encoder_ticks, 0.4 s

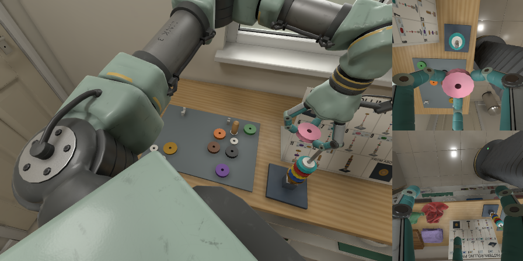R joints -13 128 21 106 -85 102 84, 385 -402 464, 0 0 -100, 0 100 0, 142, tips 0 -82 147, 71 41 147, -71 41 147. L joints 104 25 -97 104 -111 104 -71, 467 79 315, 0 1 -100, -45 -89 0, 50, tips 0 34 137, 28 -16 136, -28 -16 136. Torso joints 445. Base. Head 48 52. Camera 76 54 693, 40 45 -79, 74 -67 0
1904,3502,2289,3253,1082,3207,3004,142,0,-82,147,71,41,147,-71,41,147,3230,2332,939,3229,789,3228,1235,50,0,34,137,28,-16,136,-28,-16,136,445,0,0,2048,2595,2645

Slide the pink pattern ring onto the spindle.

1905,3503,2289,3255,1082,3207,3005,142,0,-82,147,71,41,147,-71,41,147,3231,2267,938,3140,797,3229,1209,35,0,28,135,23,-12,134,-23,-13,134,445,0,0,2048,2595,2645
